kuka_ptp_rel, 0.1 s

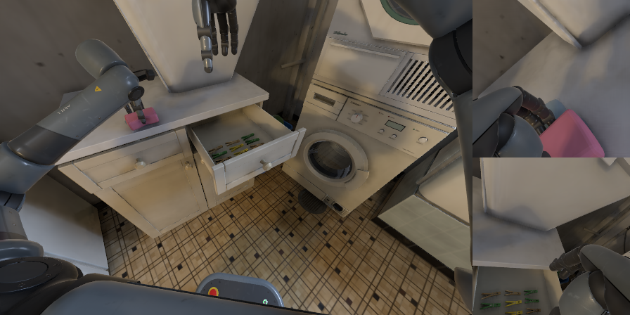R joints 117 34 -61 71 -100 100 -118, 513 103 419, 0 0 -100, 100 0 0, 96, tips 17 -13 122, 29 106 124, 6 107 125, -18 107 121. L joints 32 73 -15 112 48 -97 66, 584 413 208, -1 1 -100, -79 -61 0, 48, tips 17 -10 124, 26 -76 125, 6 -73 125, -15 -70 122. Torso joints 452. Camera 129 10 522, 67 8 -74, 12 -99 0

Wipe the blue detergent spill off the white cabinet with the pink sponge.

R: PTP_REL {A1 -0.02, A2 -0.07, A3 -0.03, A4 -0.12, A5 -0.02, A6 -0.04, A7 -0.07}
L: PTP_REL {A1 0.68, A2 -0.28, A3 -0.55, A4 -1.36, A5 -0.19, A6 0.55, A7 -0.72}
L: GRIP(32.6)
